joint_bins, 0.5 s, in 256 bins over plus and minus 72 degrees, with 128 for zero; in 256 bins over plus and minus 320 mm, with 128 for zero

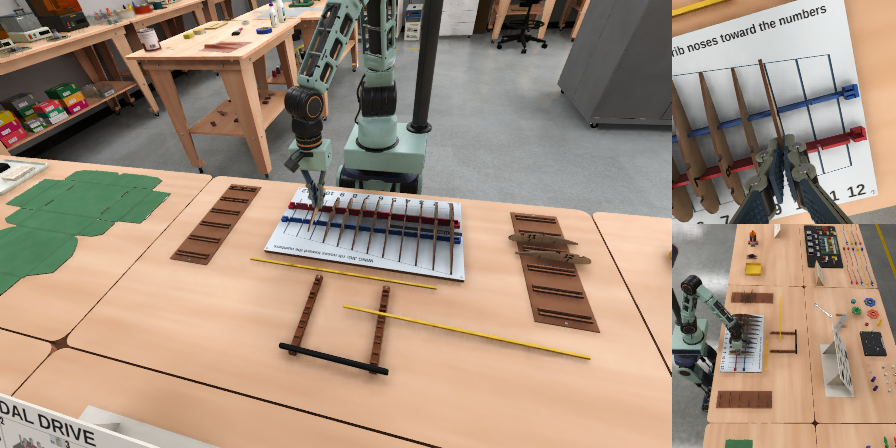R joints -13 11 -35 129 9 43 -29, 360 -120 62, 0 0 -100, 0 -100 0, 3. Torso joints 411. Base. Camera 1010 140 611, -70 -23 -68, -25 97 -7

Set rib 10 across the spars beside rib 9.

132 135 131 131 136 119 122 0 128 128 128 128
